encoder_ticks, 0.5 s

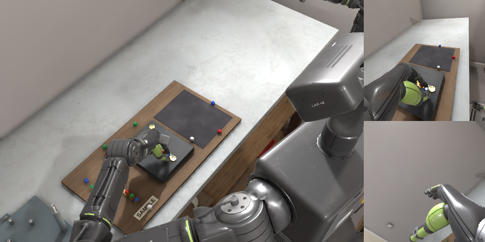R joints 40 36 34 133 -97 85 -86, 370 -256 488, 30 95 6, 95 -30 7, 96, tips 15 -12 123, 21 106 124, 4 106 125, -13 107 122, -28 104 102. L joints 59 59 -73 114 87 -44 18, 409 115 67, -27 -36 -89, -79 61 0, 1, tips 15 -36 124, 16 -59 126, 7 -45 65, -10 -41 58, -22 -41 53. Torso joints 384. Camera -157 536 1093, 48 -41 -78, -65 -76 0
2508,2456,2438,3565,945,3015,1070,96,15,-12,123,21,106,124,4,106,125,-13,107,122,-28,104,102,2719,2724,1217,3350,3043,1543,2249,1,15,-36,124,16,-59,126,7,-45,65,-10,-41,58,-22,-41,53,384

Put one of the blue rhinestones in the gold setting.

2507,2456,2439,3566,945,3015,1070,96,15,-12,123,21,106,124,4,106,125,-13,107,122,-28,104,102,2720,2708,1216,3337,3052,1536,2229,0,15,-44,122,17,-51,123,7,-45,65,-10,-41,58,-21,-41,52,384
